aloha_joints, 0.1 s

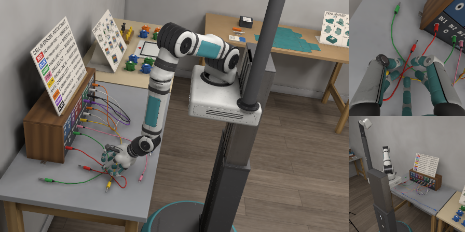R joints -53 60 116 72 -40 103, 457 275 77, 64 -16 -75, -46 -86 -21, 39, tips 0 -28 146, 27 -9 146, 16 22 146, -15 22 146, -25 -8 146. Torso joints 908. Camera 221 1493 1169, 0 -84 -55, -99 -8 13
[-0.927, 1.045, 2.027, 1.251, -0.695, 1.790, 0.25, 0.000, -0.028, 0.146, 0.027, -0.009, 0.146, 0.016, 0.022, 0.146, -0.015, 0.022, 0.146, -0.025, -0.008, 0.146, 0.908]

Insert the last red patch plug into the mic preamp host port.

[-0.887, 1.066, 2.013, 1.189, -0.746, 1.804, 0.25, 0.000, -0.027, 0.147, 0.026, -0.009, 0.147, 0.016, 0.022, 0.147, -0.016, 0.023, 0.147, -0.026, -0.008, 0.146, 0.908]
